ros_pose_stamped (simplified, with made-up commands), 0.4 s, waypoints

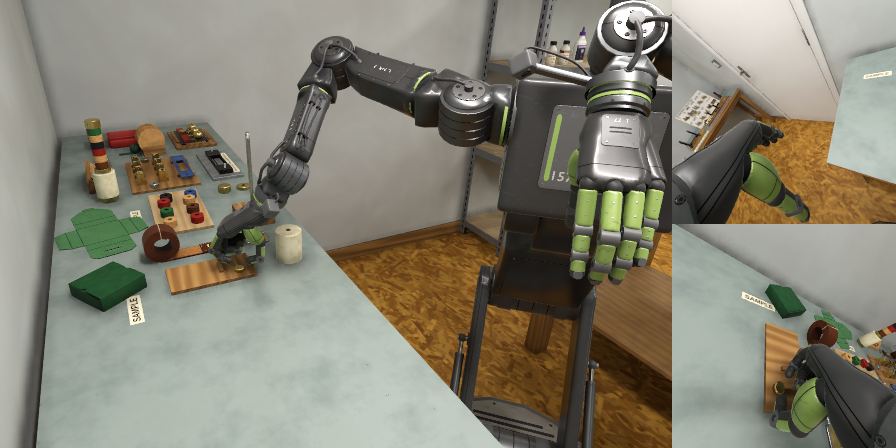R 211 -619 883, -1 0 -100, 29 -96 -1, 15, tips 17 26 106, 18 68 107, 6 44 74, -10 40 66, -21 39 60. L 421 -66 1149, 0 0 -100, -100 0 0, 96, tips 15 12 123, 21 -106 124, 4 -106 125, -13 -107 122, -28 -104 102. Base. Camera 941 -174 1400, -85 -28 -45, -32 95 1
right_pose: {position: {x: 0.2108, y: -0.6191, z: 0.8827}, orientation: {x: -0.989, y: -0.146, z: 0.003, w: 0.003}}
right_gripper: {position: 0.0154}
right_thumb: {thumb_x: 0.0168, thumb_y: 0.0256, thumb_z: 0.1062}
right_index: {index_x: 0.0175, index_y: 0.0683, index_z: 0.1073}
right_middle: {middle_x: 0.0064, middle_y: 0.0437, middle_z: 0.0743}
right_ring: {ring_x: -0.0102, ring_y: 0.0402, ring_z: 0.0659}
right_little: {little_x: -0.0211, little_y: 0.0390, little_z: 0.0596}
left_pose: {position: {x: 0.4213, y: -0.0657, z: 1.1492}, orientation: {x: 0.707, y: -0.707, z: -0.001, w: 0.000}}
left_gripper: {position: 0.0960}
left_thumb: {thumb_x: 0.0150, thumb_y: 0.0120, thumb_z: 0.1231}
left_index: {index_x: 0.0211, index_y: -0.1056, index_z: 0.1242}
left_middle: {middle_x: 0.0040, middle_y: -0.1062, middle_z: 0.1253}
left_ring: {ring_x: -0.0126, ring_y: -0.1069, ring_z: 0.1215}
left_little: {little_x: -0.0281, little_y: -0.1044, little_z: 0.1022}
base: {forward: 0.0000, left: 0.0000, turn_left: 0.000}

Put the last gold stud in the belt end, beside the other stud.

right_pose: {position: {x: 0.2110, y: -0.6198, z: 0.8816}, orientation: {x: -0.987, y: -0.158, z: 0.003, w: 0.003}}
right_gripper: {position: 0.0153}
right_thumb: {thumb_x: 0.0169, thumb_y: 0.0255, thumb_z: 0.1061}
right_index: {index_x: 0.0175, index_y: 0.0684, index_z: 0.1074}
right_middle: {middle_x: 0.0064, middle_y: 0.0437, middle_z: 0.0744}
right_ring: {ring_x: -0.0103, ring_y: 0.0404, ring_z: 0.0652}
right_little: {little_x: -0.0216, little_y: 0.0389, little_z: 0.0597}
left_pose: {position: {x: 0.4211, y: -0.0653, z: 1.1492}, orientation: {x: 0.708, y: -0.707, z: -0.002, w: 0.000}}
base: {forward: -0.0001, left: 0.0002, turn_left: -0.001}
